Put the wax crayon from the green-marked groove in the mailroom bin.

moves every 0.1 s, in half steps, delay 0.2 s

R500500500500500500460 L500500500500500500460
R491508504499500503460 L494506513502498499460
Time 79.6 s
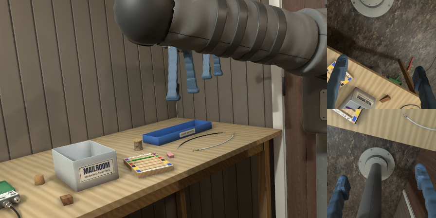C509 R541518516500600500543500590124e595467578 L510523443500600500457500410124e494481364

R476518509498498505460 L484514532503494497460
R454534520495498508500 L469524559506488493500
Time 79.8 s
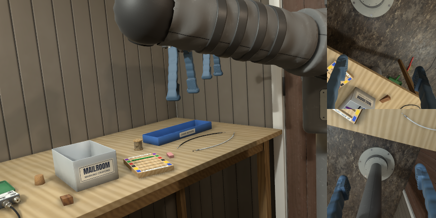C509 R541518516500600500543500590124e595467578 L510523443500600500457500410124e494481364

R437546526492498514460 L455534583510484492460
R424556531489498517460 L444542600513480489460
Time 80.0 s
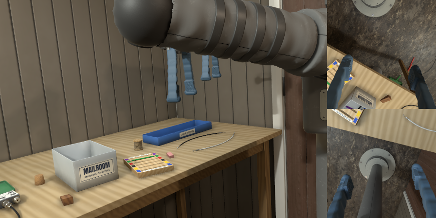C509 R539519516499600499543501590100e595468578 L509524446501600501459501409095e493481365

R417562534488498519460 L440546608513480489460
R412564538488496519460 L439548611515478488475
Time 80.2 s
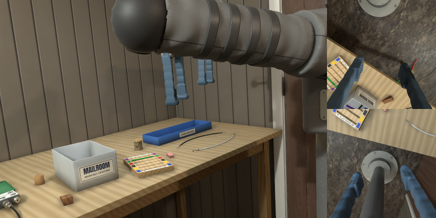C509 R532524519494600496542506590057e594473580 L504528455504600504464506407049e491485372

R411566536488496519467 L440548613515478490500
R409566537489496521500 L440546613515478490500e487554573
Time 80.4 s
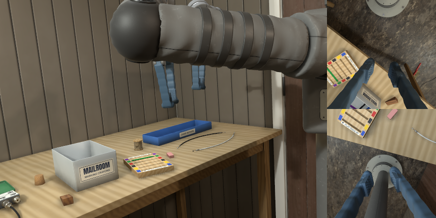C509 R527528521490599493541510590026e594475581 L500531461507600507469509405024e490487375

R409566537489498521500 L440546613515478490500
R410566538489498521500 L440546613514478491500
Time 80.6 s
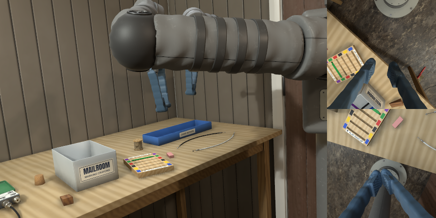C509 R518535525485598489539516591000e594483582 L494536473510599512477515404024e488492384

R412566538489498521500 L438548613515478490500
R413568535489496521500 L438546613515478490500
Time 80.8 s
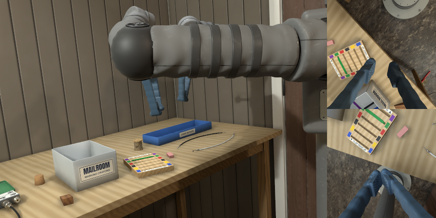C509 R512539527481597486538520590000e593485583 L490538479512598515481518403024e487494387

R414572533489496521500 L438546613515478490500
R417576529489496521500 L440550613515476490500
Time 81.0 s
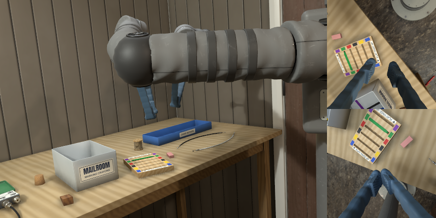C509 R505544530476596483536525590000e593490583 L485542489514597520488521403024e487498394

R423582527489498521500 L444556611515476490500
R429588521489498521500 L449566607515476490500e521556584
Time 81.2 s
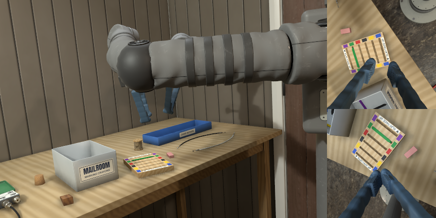C509 R498550533471593480533530589000e592495583 L480546498516596524494525403024e488501401

R435592516489498521500 L451576602514478492500e525560583
R442594511488498519500 L459586595514478492500
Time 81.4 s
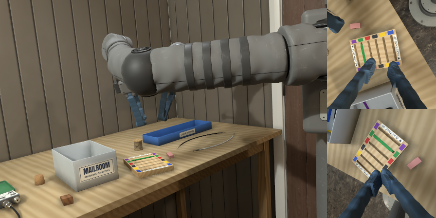C509 R492557535466591476531534589000e591500583 L476550507518594529502529404024e489504408

R449592506490498519500 L466598586514478491500
R460586502491498516500 L476598571514480492500
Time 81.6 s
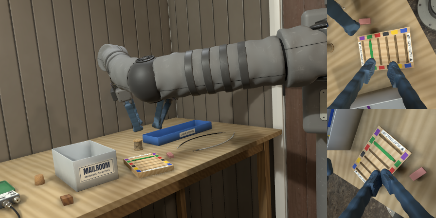C509 R485566536461588473528540587000e590509582 L471558517519592534510533406024e492511419

R470576499494498513500 L483594556511484494500
R480562497 L491576538507488497500
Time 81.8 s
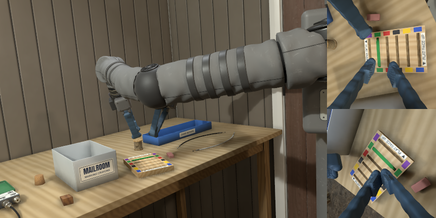C509 R482574537457585470525543586000e589515581 L469567523520590538516535408024e494516424

R486550497 L495560526
R492534497 L497538516
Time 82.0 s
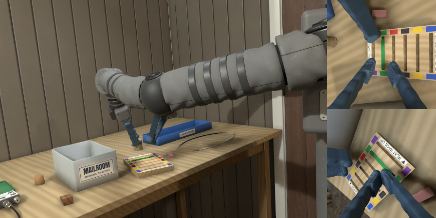C509 R480578537455584469524545586000e589517581 L468572526520589541520537409024e496518426

hold
L500508504
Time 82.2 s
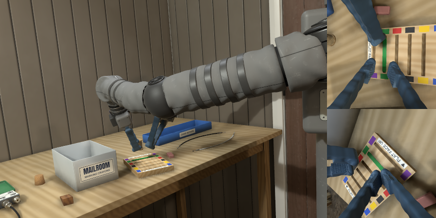C509 R479582536455583468523546586000e589520580 L468577528519589542521538410024e497521428

hold
hold
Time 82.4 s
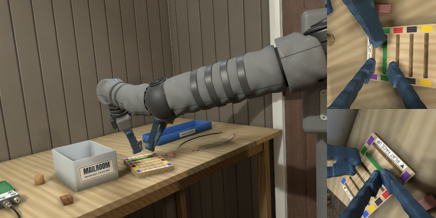C509 R479584536454583468523545586000e588521579 L468578529519589542522538410024e498522429

hold
R500510496
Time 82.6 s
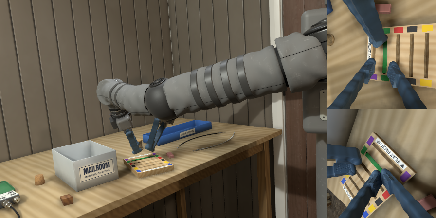C509 R479584536454583469523545586000e588521579 L467579529519589542522538410024e498522429

R500520494
R502526493
R500524496
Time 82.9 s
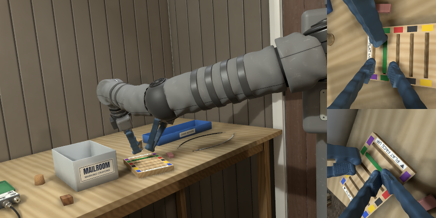C509 R479585536454583469523545586000e588521579 L467579529519589542522538410024e498522429

R499518498
R500516500
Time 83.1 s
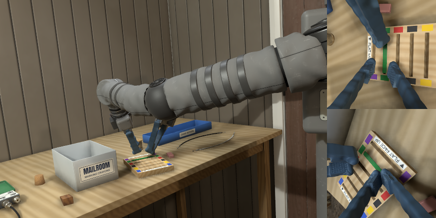C509 R479586536454583469524545586000e588522579 L467579529519589542522538410024e498522429

R500512500
R500510500
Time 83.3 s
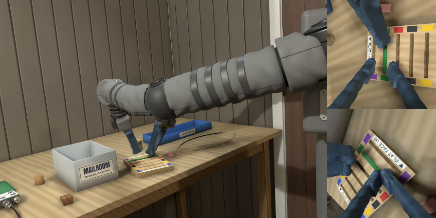C509 R479588535454583469524545586000e588523579 L467579529519589542522538410024e498522429

hold
L500500500
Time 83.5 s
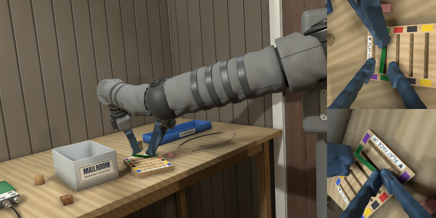C509 R479588535454583468523545586000e588523579 L468579529519589542522538410024e498522429

hold
hold
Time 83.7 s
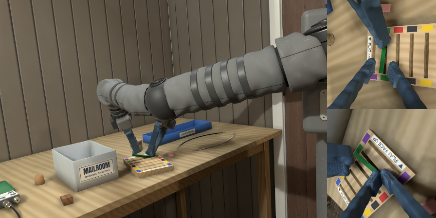C509 R479588535454583468523546586000e588523579 L468579529519589542522538410024e498522429

L499512503
L498524505502498499500
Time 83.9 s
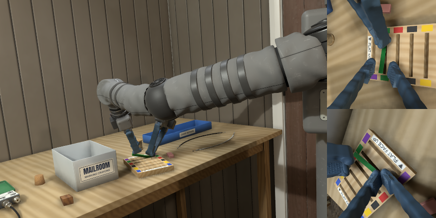C509 R479588535454583468523546586000e588523579 L468579529519589542522538410024e498522429

L497536508502496499500
L495536508
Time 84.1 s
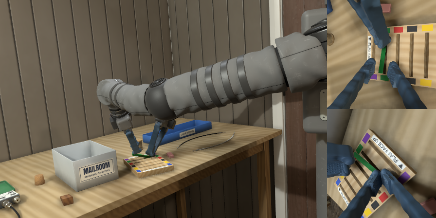C509 R479588535454583468523546586000e588523579 L467580529519589542522538410024e498523430

L495532510
L497522510
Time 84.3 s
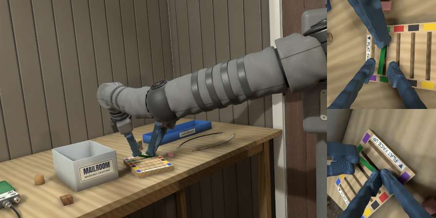C509 R479588535454583468523546586000e588523579 L467582529519588543523539411024e499523430

L498514507
hold
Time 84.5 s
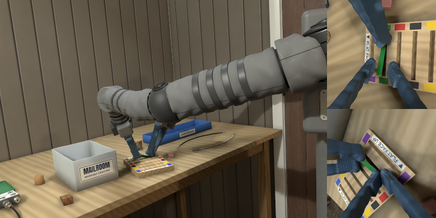C509 R479588535454583468523546586000e588523579 L467585530519588543523539411024e500525432

hold
hold
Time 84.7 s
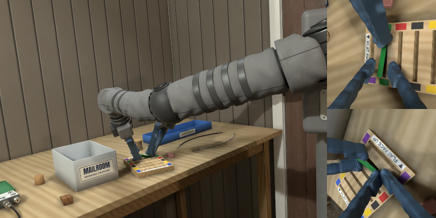C509 R479588535454583468523546586000e588523579 L467586531518588543523539411024e500525432

L498500501
hold
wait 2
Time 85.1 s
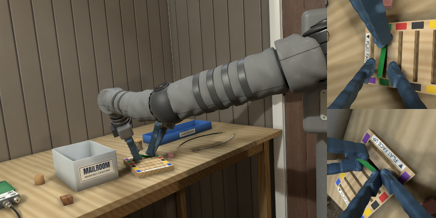C509 R479588535454583468523546586000e588523579 L467586531518588543523539411024e500525433

L500500500500500500482
hold
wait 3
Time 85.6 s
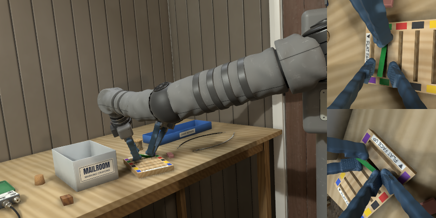C509 R479588535454583468523546586000e588523579 L467586531518588543523539411024e500525433

hold
hold
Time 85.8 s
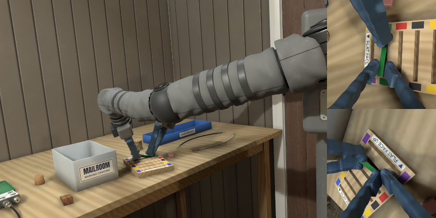C509 R479588535454583468523546586000e588523579 L467586531518588543523539411008e500525433

hold
L500500500500500500497
hold
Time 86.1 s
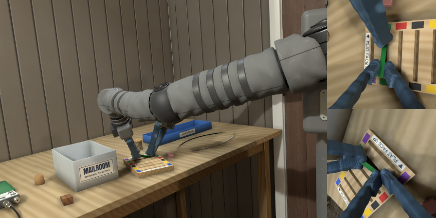C509 R479588535454583468523546586000e588523579 L467586531518588543523539411007e500525433

hold
R510496503
